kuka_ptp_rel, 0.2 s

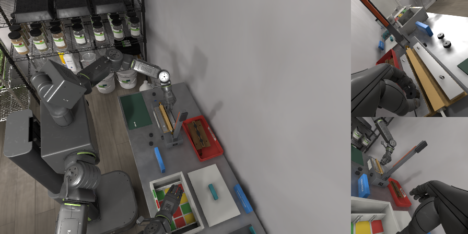R joints 119 119 -121 125 124 -47 -56, 365 -340 1041, 31 33 -89, 61 65 45, 81, tips 13 -11 103, 18 89 104, 3 89 105, -11 90 102, -24 88 86. L joints 86 48 -104 77 127 -56 -72, 552 211 935, 0 2 -100, -9 100 2, 16, tips 14 -26 104, 20 -56 106, 6 -54 105, -9 -35 47, -18 -35 43. Torso joints 758. Base. Camera 233 -575 1978, 26 54 -80, 93 -35 7

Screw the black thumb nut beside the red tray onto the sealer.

R: PTP_REL {A1 -0.03, A2 0.14, A3 0.23, A4 0.13, A5 -0.02, A6 -0.15, A7 0.13}
L: PTP_REL {A1 -0.38, A2 -5.68, A3 0.55, A4 -9.00, A5 1.20, A6 -11.84, A7 -14.48}
L: GRIP(1.8)
L: SET_thumb({thumb_x -0.8, thumb_y 12.8, thumb_z 5.3})
L: SET_index({index_x 1.2, index_y -6.1, index_z 2.6})
L: SET_middle({middle_x 0.5, middle_y -6.4, middle_z 1.9})
